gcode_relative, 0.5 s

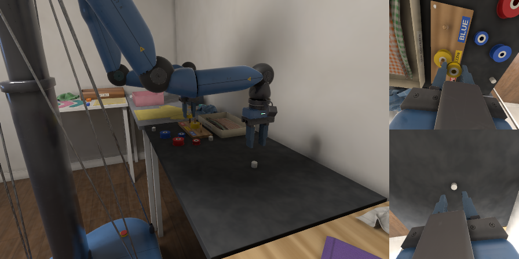R 563 -253 863, 0 0 -100, 100 0 0, 38. L 472 202 858, 0 0 -100, -100 0 0, 34. Base. Camera 135 -847 1151, 31 89 -32, 94 -33 -1

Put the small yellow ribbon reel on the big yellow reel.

T2 G91 G1 X31.1 Y2.3 Z0.0 A0.0 B0.0 C0.0 S28.6
